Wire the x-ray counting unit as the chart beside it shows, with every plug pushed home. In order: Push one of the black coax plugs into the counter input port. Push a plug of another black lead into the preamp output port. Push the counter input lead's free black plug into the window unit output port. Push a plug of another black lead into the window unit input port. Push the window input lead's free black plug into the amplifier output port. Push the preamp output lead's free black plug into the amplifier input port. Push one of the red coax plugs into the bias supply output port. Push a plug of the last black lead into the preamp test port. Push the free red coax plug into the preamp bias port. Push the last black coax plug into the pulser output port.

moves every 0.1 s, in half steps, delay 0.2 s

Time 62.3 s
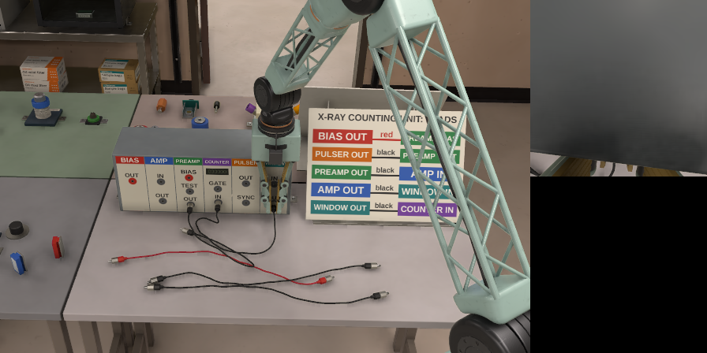C536 R511759576500600501600500499013e550584509

R498500496
R499498492
hold
hold
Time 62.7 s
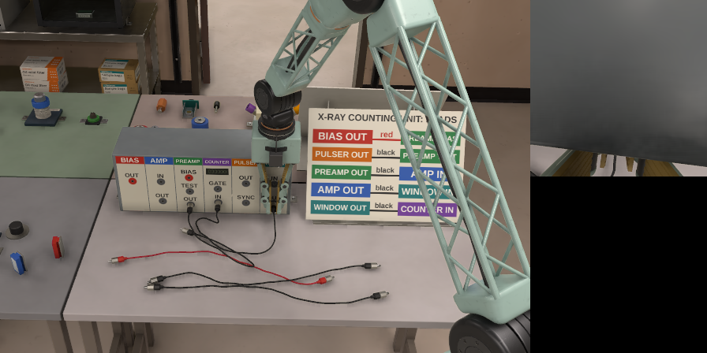C536 R511759575500600506600500499013e550584508

R500500500502500500500 B500500500
hold
hold
hold
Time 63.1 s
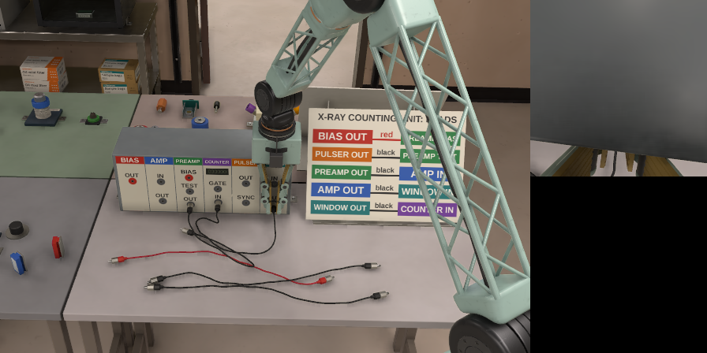C536 R511760575500600508600500499013e550583507

hold
hold
hold
hold
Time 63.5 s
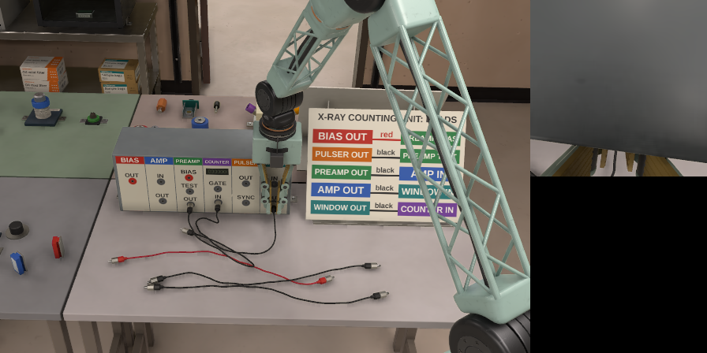C536 R511759575500600506600500499013e551583508

R500500500498500502514
hold
hold
R500500500502500498500
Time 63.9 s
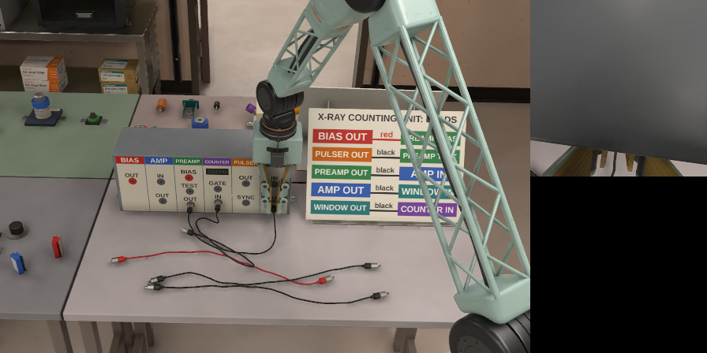C536 R511759575499600505600501499013e551583508

hold
hold
R502496498
R503482494498500500500
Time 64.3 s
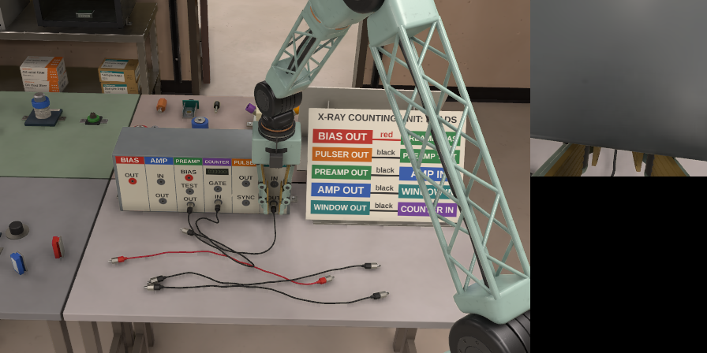C536 R511759575500600506600500499027e550583508

R513468485
R533466471
R554472456500504500500
R565482449500514500500
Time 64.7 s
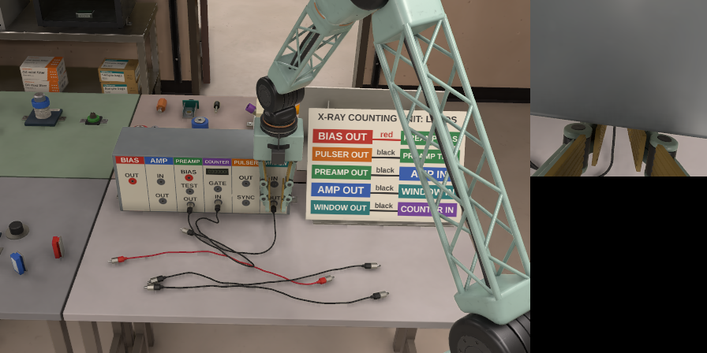C536 R514754572500600505600500499028e554579503

R567492449498528498500
R567500449498544498500
R569502449498558498500
R569502449498566498500
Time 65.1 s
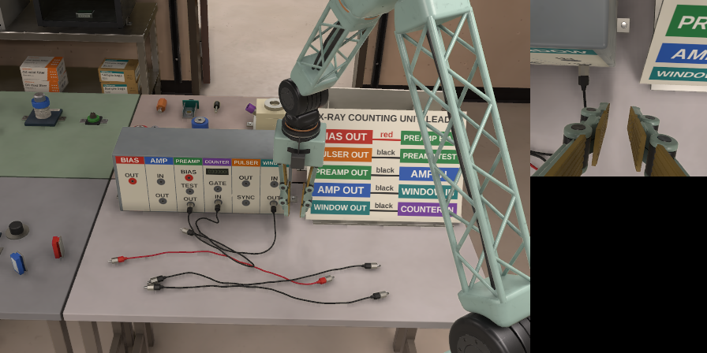C536 R526752563500600506599501485028e560573498

R569504451496570498500
R569508451496572498500
R569508451498574496500
R567508449498572496500
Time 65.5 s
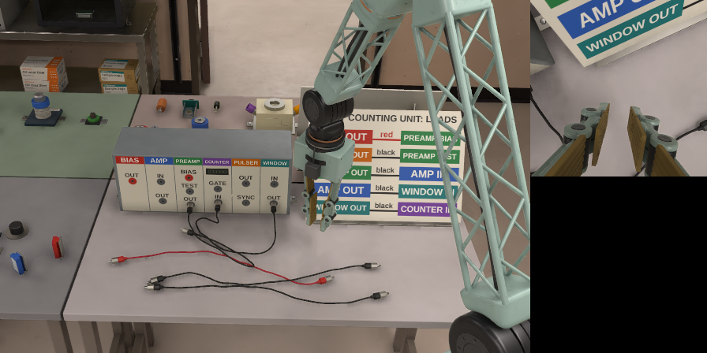C536 R541753552501600505580502440028e567568493

R569510451498572496500
R569512451498570498500
R567514451498564498500
R564516455498552498500
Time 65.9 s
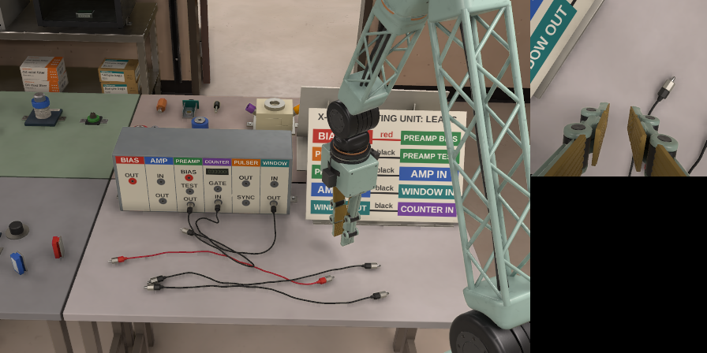C536 R555755541504600503539502408028e573565490

R553520463498538496500
R534522477498520496500
R517518486498508498500
R506510495
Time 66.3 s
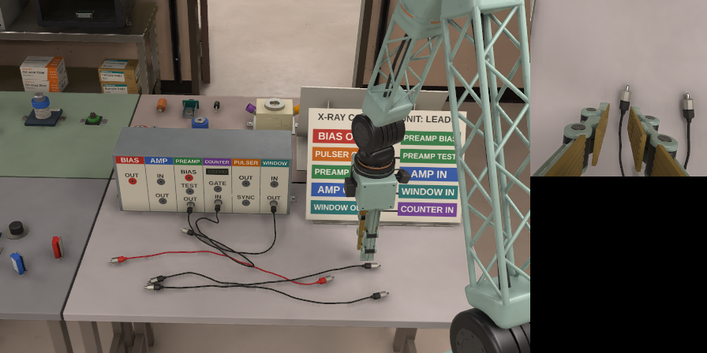C536 R568759532504600501504501400028e579564491

hold
hold
hold
R500510500
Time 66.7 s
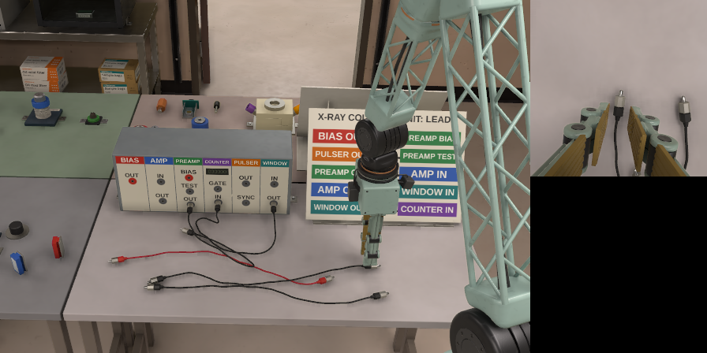C536 R569760531504600500503500400028e579565492

R500518500
R500524500
R500524500
R500522502
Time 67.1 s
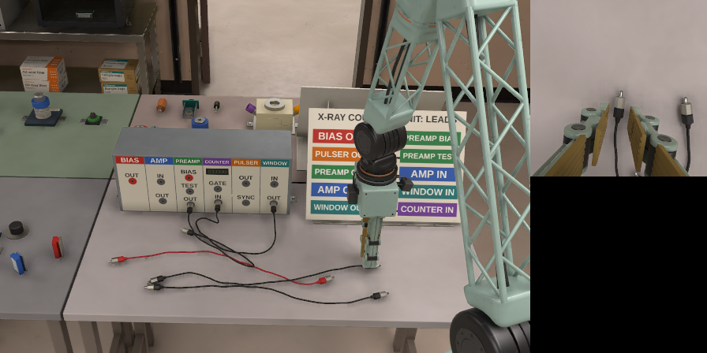C536 R569763531505600500503500400027e578567495

R500520500500498500472
R500510500
hold
hold
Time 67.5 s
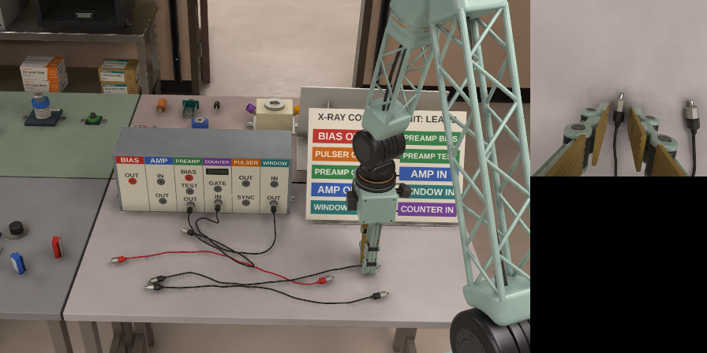C536 R569767531505600500504500400028e576569499

hold
hold
hold
hold
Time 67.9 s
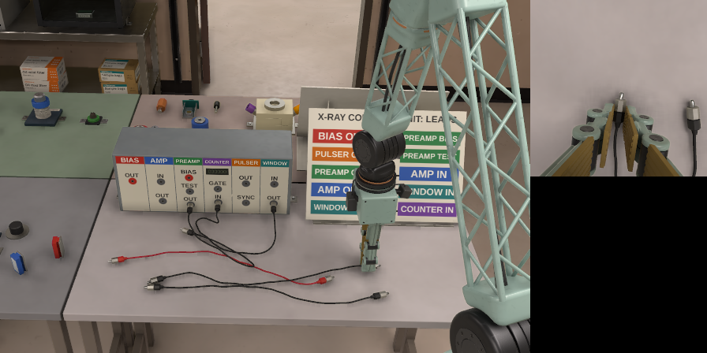C536 R569767531505600500504500400014e576570499

R498498500
R496486502
R490470505
R471458515500496500500
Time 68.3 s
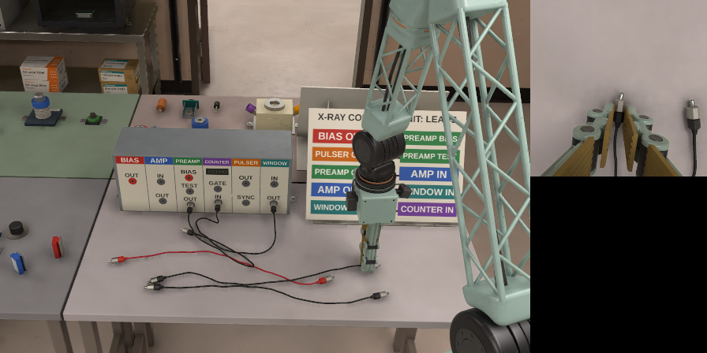C536 R568767531505600500504500400013e576570499

R450454525500490500500
R437458534500476498500
R431464537500460500500
R428474539500442502500
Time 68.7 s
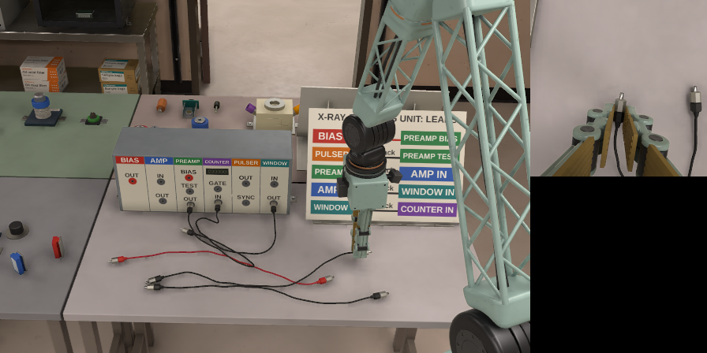C536 R559757536506600501512500401013e574565490

R428476539498430502500
R428478539500426502500
R428478541500426504500
R430480541500426504500
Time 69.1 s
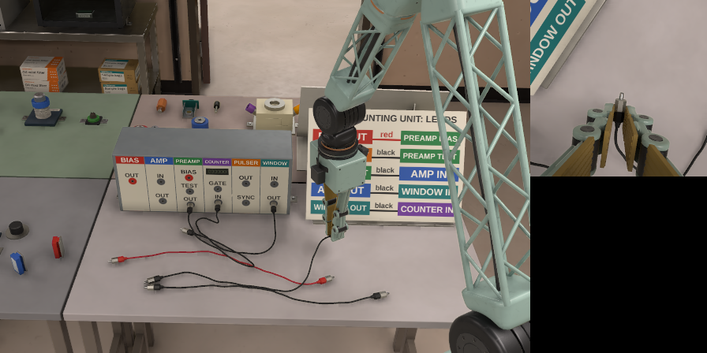C536 R546752544506600502551499414013e570566489

R430482541500424504500
R428482541500426504500
R428482545500428502500
R430482545500438502500
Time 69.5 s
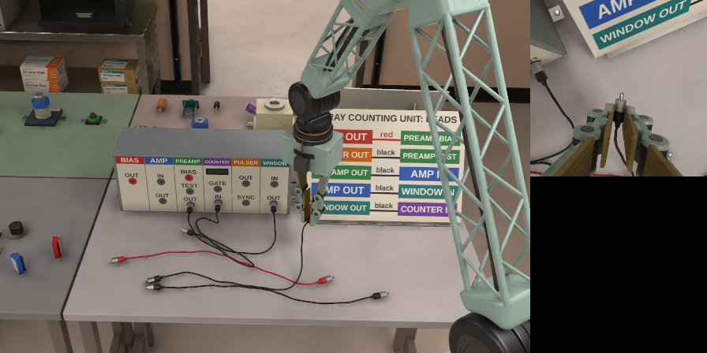C536 R529747554503600504592499460013e563568490

R432484547502450504500
R439486550502466504500
R449492551502482504500
R468496543
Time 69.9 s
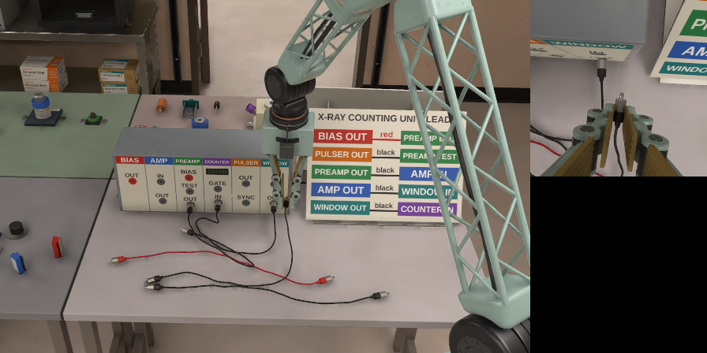C536 R515743564501600504600499496013e558572494

R487498529
R498502516502500502500
hold
R500500500
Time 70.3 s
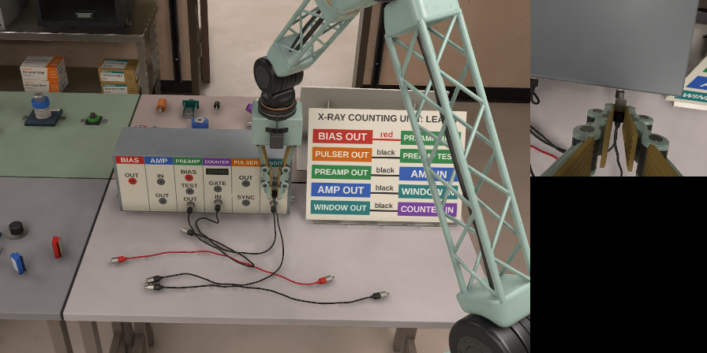C536 R511743571500600505600500499013e556574497

hold
hold
R499500506
R499500510
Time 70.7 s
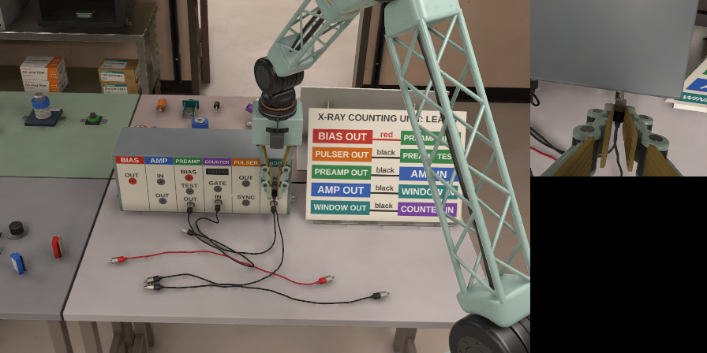C536 R511743571500600505600500499013e556574497

R499500514
R502500516
R500500520
R500500524
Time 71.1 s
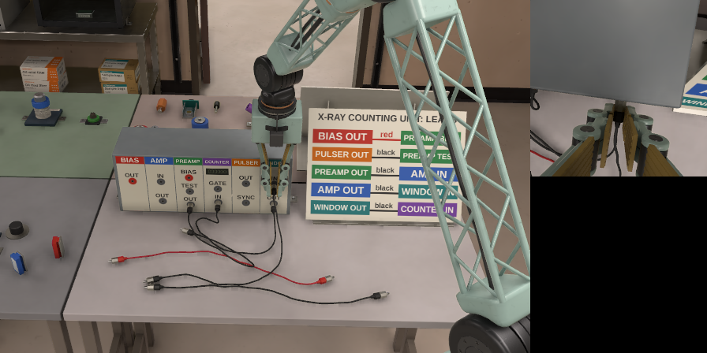C536 R511743573500600505600500499013e556575499

R499500532
R498500536
R498500536
R499500526
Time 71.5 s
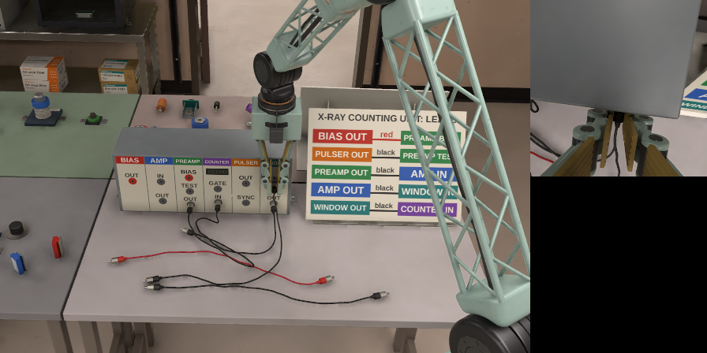C536 R511743575501600502600499500013e555577501

R499500510
R499500494
R499500492
hold
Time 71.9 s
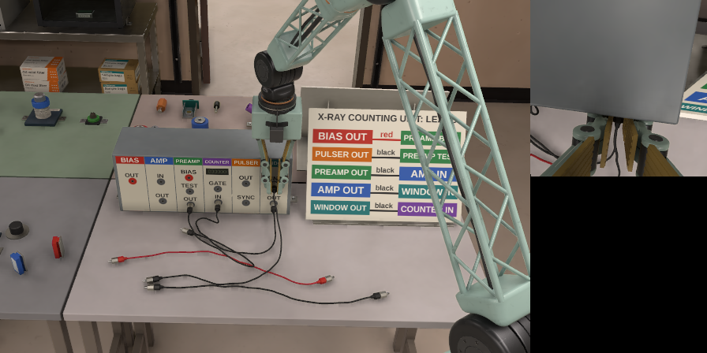C536 R511743576500600504600500499013e555577501

hold
R500500500502500500500 B500500500
hold
hold
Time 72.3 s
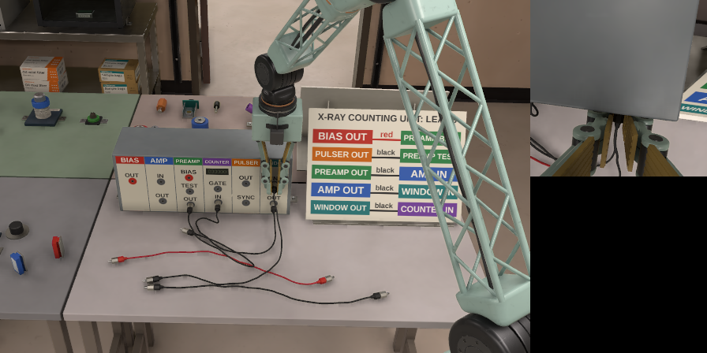C536 R511743575500600506600500499013e556576499

R500500500498500500500
R500500500498500500514
R500500500500500500500
hold
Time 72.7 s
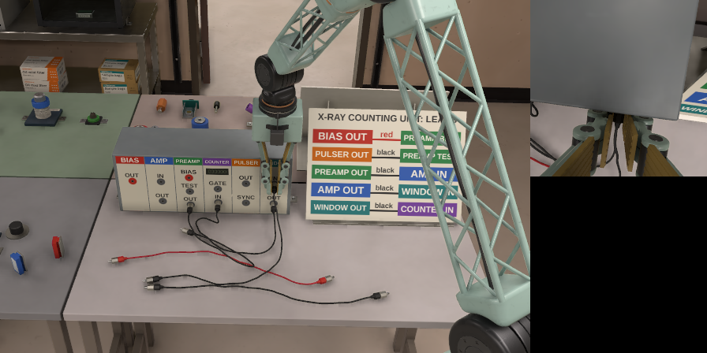C536 R511743575500600506600500499013e556576499

hold
hold
R498490496498500500500
R493476489
R475468472
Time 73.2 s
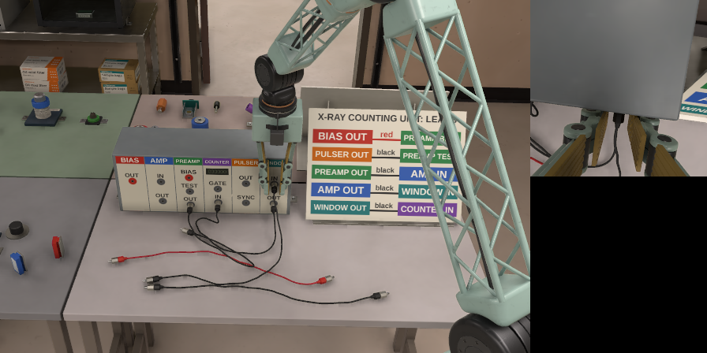C536 R511743575500600506600500500028e556576499

R453472452
R436486440500492498500
R429500437500480498500
R427508437498462500500
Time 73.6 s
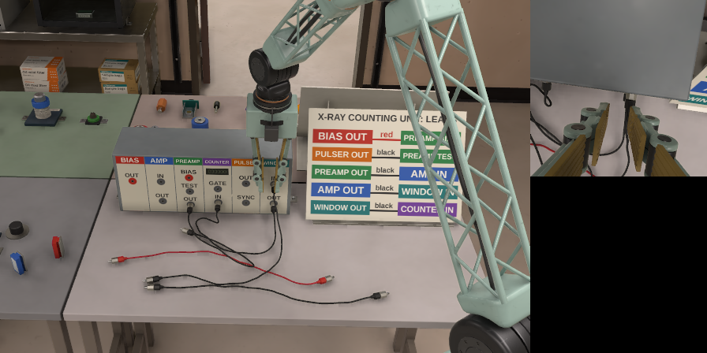C536 R504737568500600506600500500028e553572492

R427512437498446502500
R428516439498434502500
R428520439498426502500
R430522439496424500500
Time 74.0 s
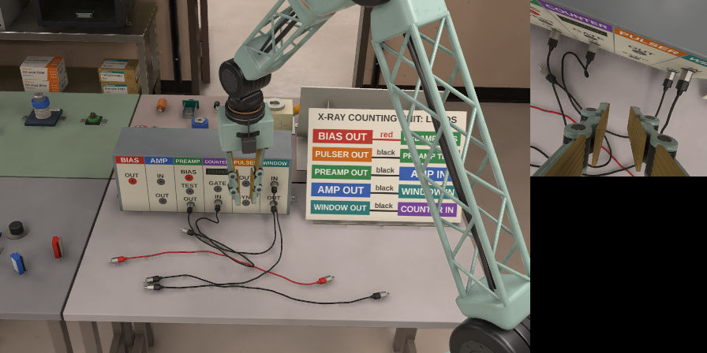C536 R490738557500600506597499525028e547573487

R430524439496424500500
R428526439496424502500
R430526439498424504500
R430528441498424504500
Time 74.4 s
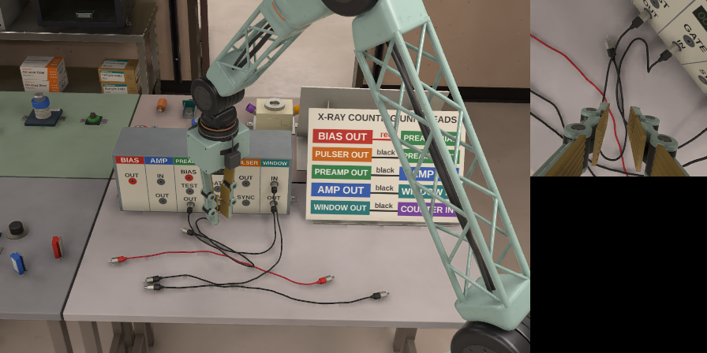C536 R475743544498600504570498571028e538575483

R430530441498424502500
R430532443496424502500
R432534443496428502500
R436538448498438502500
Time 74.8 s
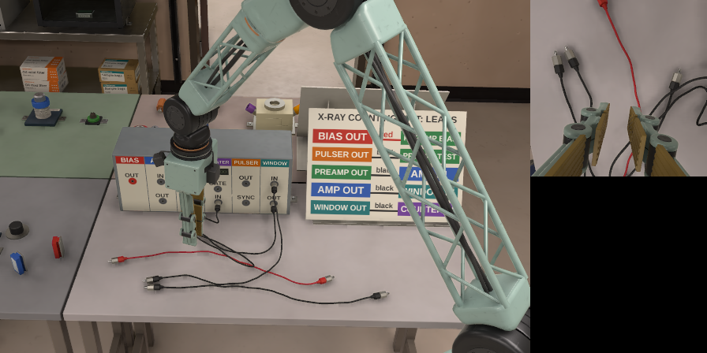C536 R460749532496600502521499598028e528579480

R443540451498452502500
R461536468498470504500
R478528482498486504500
R493516493
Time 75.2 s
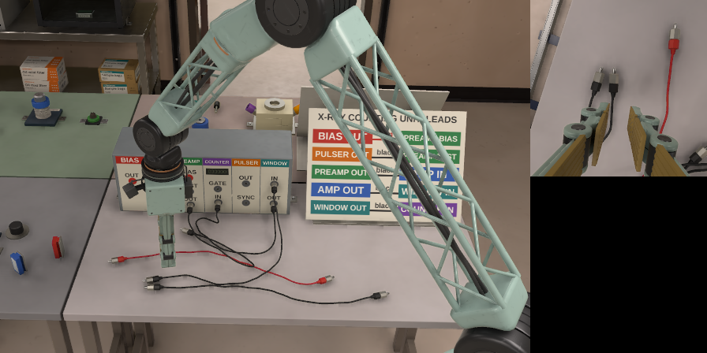C536 R446756520497600500476500597027e516585477

R498506498498500502500
hold
hold
R506506503500500500494
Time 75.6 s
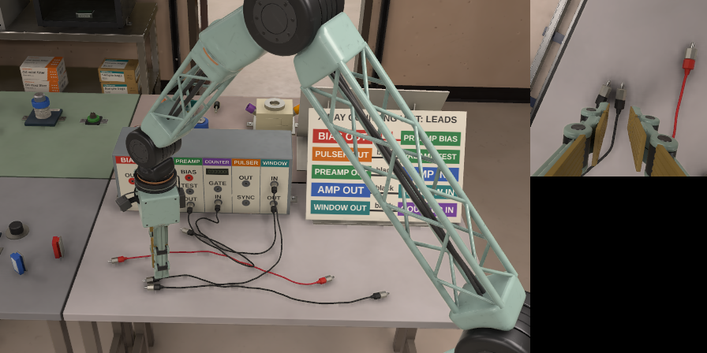C536 R443760518496600499470500595028e513587477

R513512505
R513522505
R508526503500502502500
R496524500
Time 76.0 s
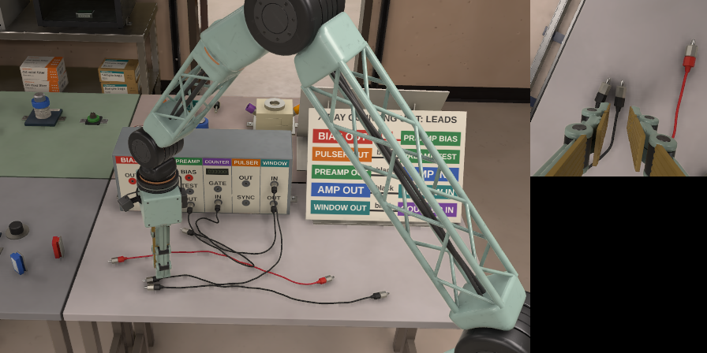C536 R445762519496600499469500595021e513588479

R487518495500502500500
R483512494
R487508495
R494504499
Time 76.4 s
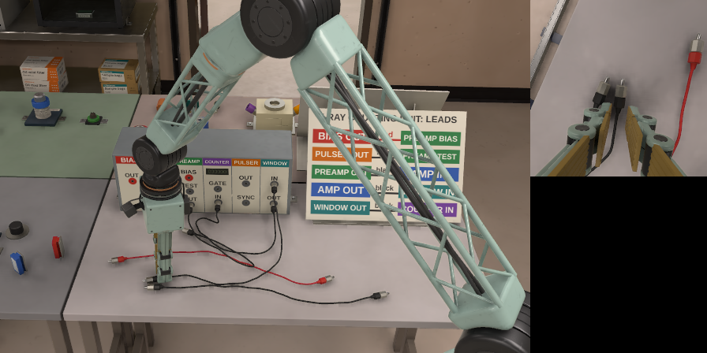C536 R444766518495600498471500596021e511590480

hold
R500500500
R500498498500500500479
hold
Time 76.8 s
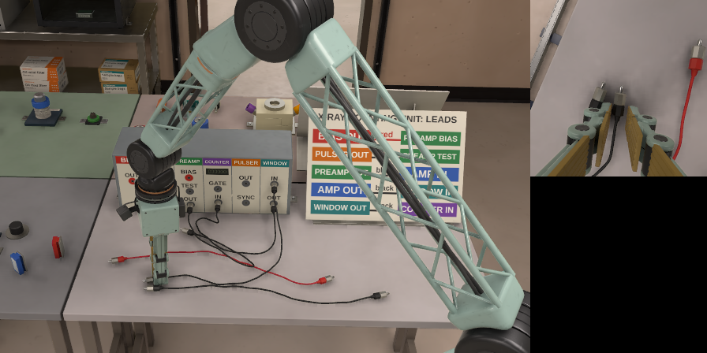C536 R443767518495600499471500596021e510591480

R500500500
hold
hold
hold
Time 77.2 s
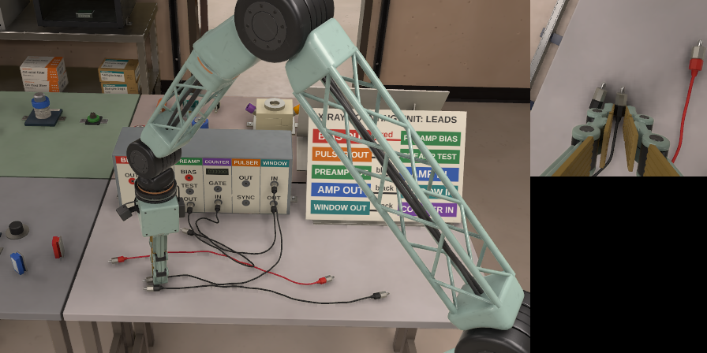C536 R442767518495600499471500596014e510591480

hold
hold
R500486502
R498470504
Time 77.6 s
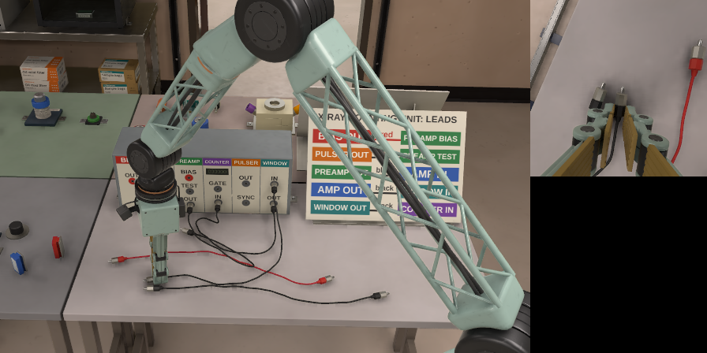C536 R443767518495600499471500596013e510591480

R499454510500504500500
R496452520500512500500
R495456533500526500500
R492466543500542500500
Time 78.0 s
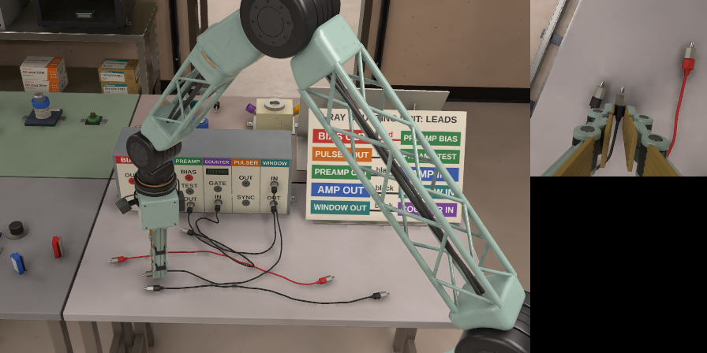C536 R442762519495600499472500596013e513588478

R491476551500560500500
R489482555500570500500
R489488555500576500500
R492492557502578500500
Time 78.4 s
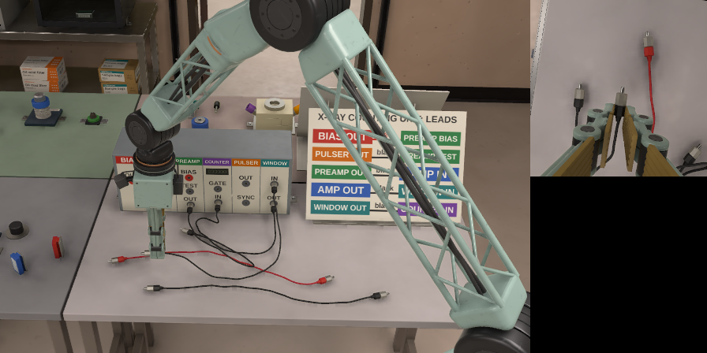C536 R441754527495600500501500600013e516587480

R492496557502578500500
R490498557502578500500
R490502557502578500500
R492504557502578500500
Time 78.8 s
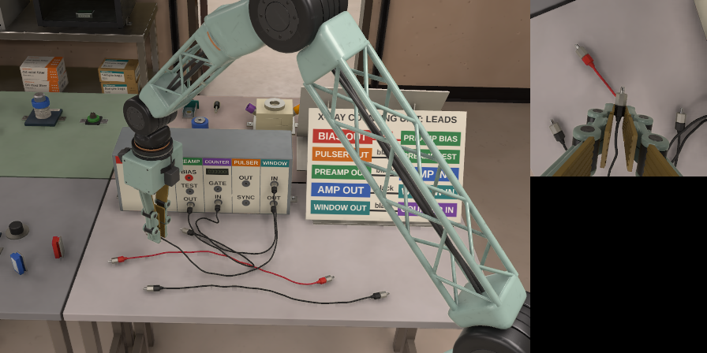C536 R439752541496600502561501579013e515591487

R492508557502576500500
R492508557504574502500
R491512555504564500500
R493516555502552500500
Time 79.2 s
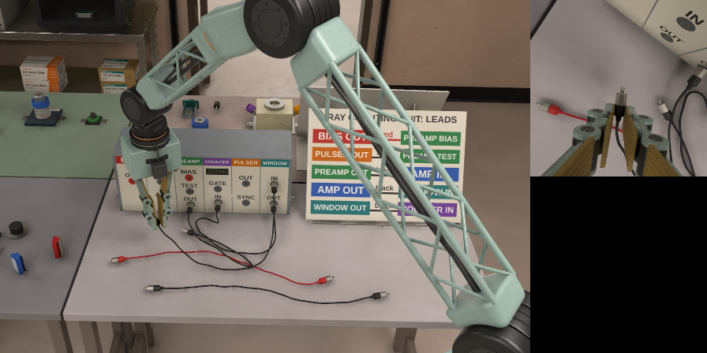C536 R437753553499600503594500534013e512597493

R493520555502534500500
R495522553502518502500
R496520539502508502500
R499516526
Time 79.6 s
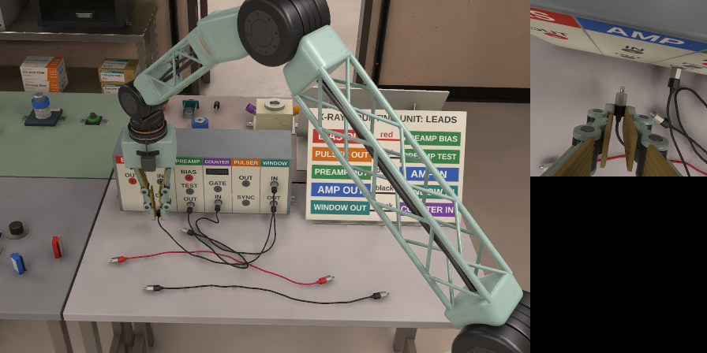C536 R436756563501600504600499503013e510603499

R501508512
hold
R500500500
hold
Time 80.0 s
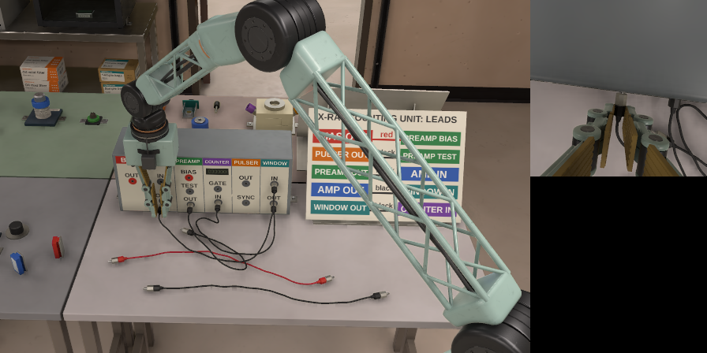C536 R436759569500600504600500499013e509607503

hold
R500500504
R499500510
R500500516
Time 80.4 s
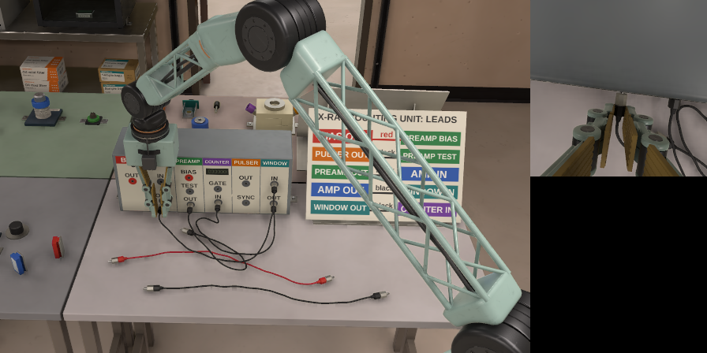C536 R436759569500600505600500499013e509607503

R500502516
R500500520
R498500524502500502500
R497500532
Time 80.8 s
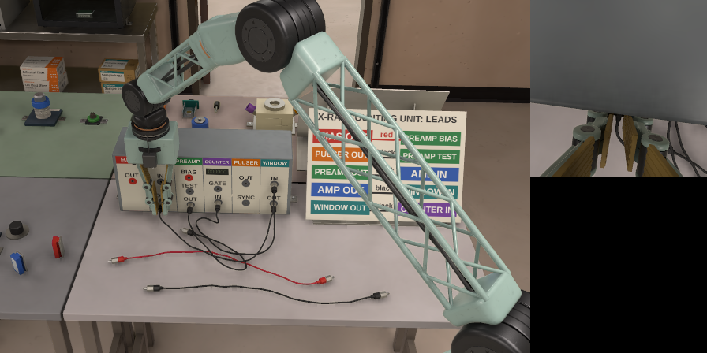C536 R436759572501600504600499499013e509609505

R498502536
R498502536
R497502528
R497502510
